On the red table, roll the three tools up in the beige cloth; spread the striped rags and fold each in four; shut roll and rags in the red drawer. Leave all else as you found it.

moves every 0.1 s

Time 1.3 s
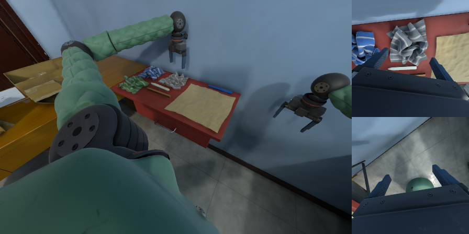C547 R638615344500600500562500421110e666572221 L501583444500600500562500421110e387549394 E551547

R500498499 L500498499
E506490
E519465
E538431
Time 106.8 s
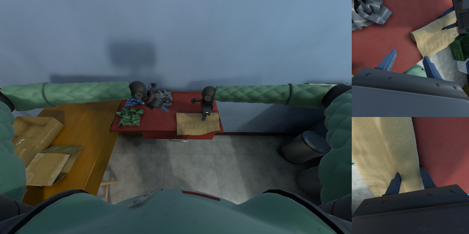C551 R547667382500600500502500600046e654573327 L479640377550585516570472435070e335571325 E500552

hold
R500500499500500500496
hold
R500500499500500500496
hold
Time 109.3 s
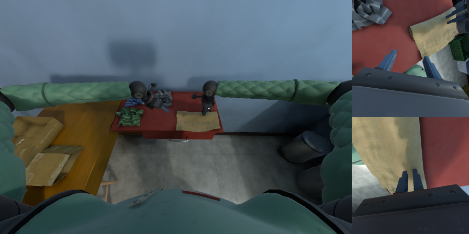C551 R547658382500600500502500600014e655570326 L479640377550585516570472435070e335571325 E500552

R497499501
R494499502500500500540
R491500503501500500540
R491502503501500500533
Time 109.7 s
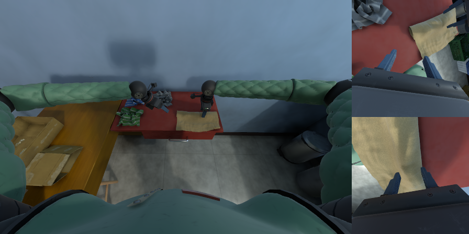C551 R545659383500600501502499600063e653570328 L479640377550585516570472435070e335571325 E500552

R493506502
R497509501
R499511500
R500510500
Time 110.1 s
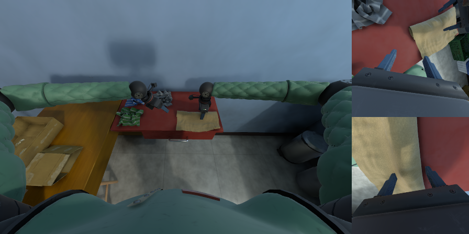C551 R543663384501600501502499600076e651572329 L479640377550585516570472435070e335571325 E500552

R500511499
R500510499
R500507499
R500503499
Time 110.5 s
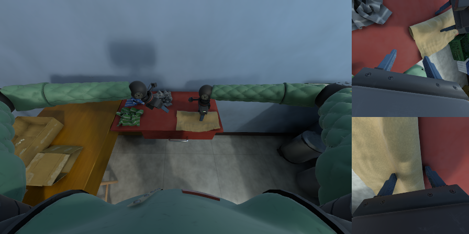C551 R543667384500600501502499600076e651575329 L479640377550585516570472435070e335571325 E500552

R500501499
hold
hold
hold
hold
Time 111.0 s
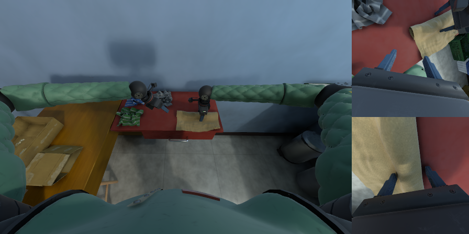C551 R543668384500600501502499600076e651575329 L479640377550585516570472435070e335571325 E500552

R500500499500500500460
R500500499500500500460
R500500499500500500460
R501499500500500500460
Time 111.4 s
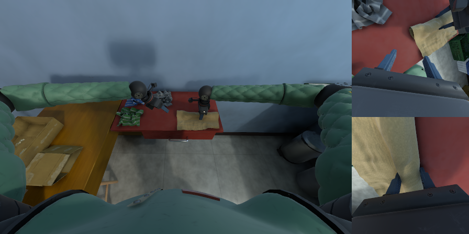C551 R543668384500600501502499600039e651575330 L479640377550585516570472435070e335571325 E500552

R501499499500500500490
R501501499500500500490
R500501499500500500490
R500500499500500500490
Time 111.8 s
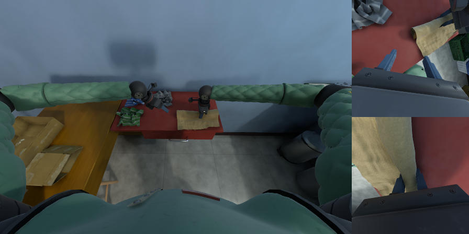C551 R543668384501600500502500600026e650575330 L479640377550585516570472435070e335571325 E500552

R500499499501500500490
R501499500500500500490
R500499499500500500490
R500500499500500500490
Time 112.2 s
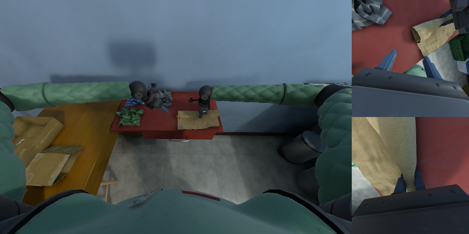C551 R543668384500600501502499600020e651575330 L479640377550585516570472435070e335571325 E500552

R500500500500500500490
R501500501500500500490
R501500502
hold
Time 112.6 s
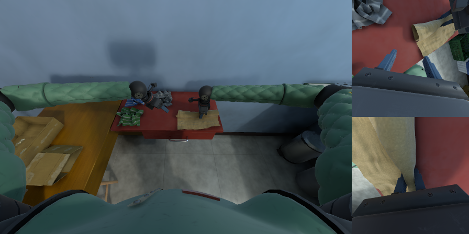C551 R543668384500600500504500600019e651576330 L479640377550585516570472435070e335571325 E500552

R500500502501498500500
hold
hold
hold
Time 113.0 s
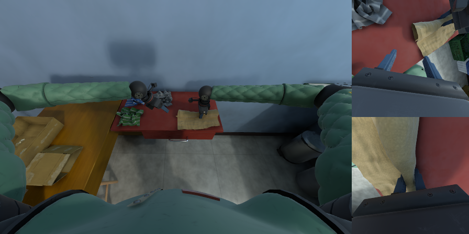C551 R543668384500600500503500600019e651576330 L479640377550585516570472435070e336571325 E500552

R500500501501499500490
R500500501501499500491
R501500501500499500491
R501500501500499500491
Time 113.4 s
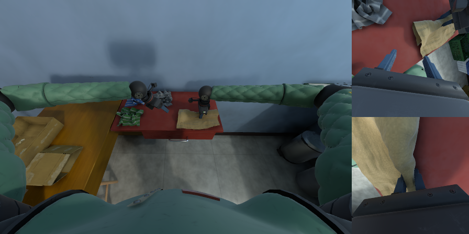C551 R543668384500600499503501600025e651576330 L479640377550585516570472435070e336571325 E500552

hold
R500500500501499500491
R500500501501499500491
R500500500501499500491
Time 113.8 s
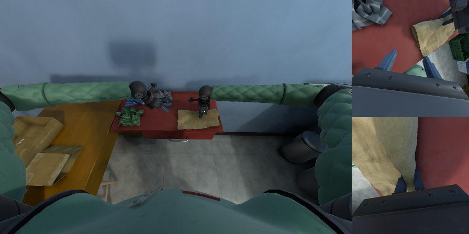C551 R543668385500600500502500600019e650576330 L479640377550585516570472435070e335571325 E500552

hold
hold
hold
hold
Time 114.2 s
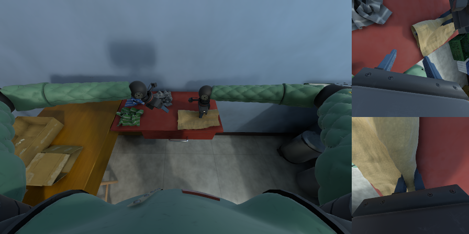C551 R543668385500600501502499600018e650575330 L479640377550585516570472435070e335571325 E500552

hold
hold
hold
hold
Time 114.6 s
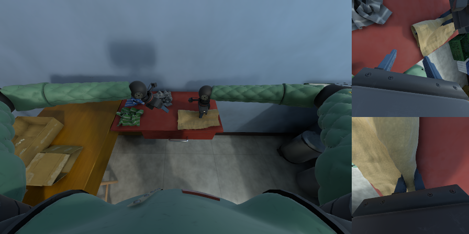C551 R543668385500600501502499600018e651575330 L479640377550585516570472435070e335571325 E500552

hold
hold
hold
hold
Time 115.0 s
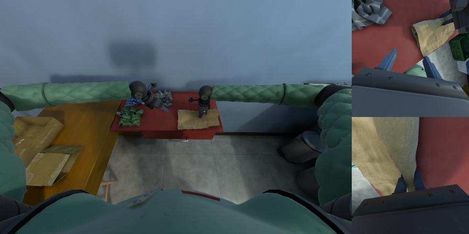C551 R543668385500600501503499600019e651575330 L479640377550585516570472435070e335571325 E500552

hold
R500500498500499500500
hold
R500500499500499500490
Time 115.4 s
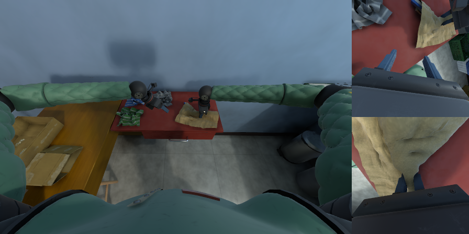C551 R543668385500600501503499600016e651576329 L479640377550585516570472435070e335571325 E500552

R500500499500499500492
R500500499500499500492
R500500498500499500492
hold
